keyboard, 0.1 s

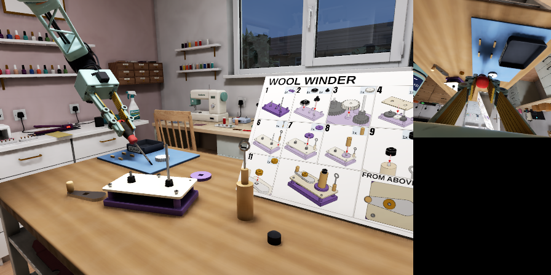R -283 152 880, 54 70 -46, 64 0 77, 31. Base. Camera 270, -1 22 98, 100 4 0

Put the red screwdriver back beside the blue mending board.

> a5 f12 w4 x31
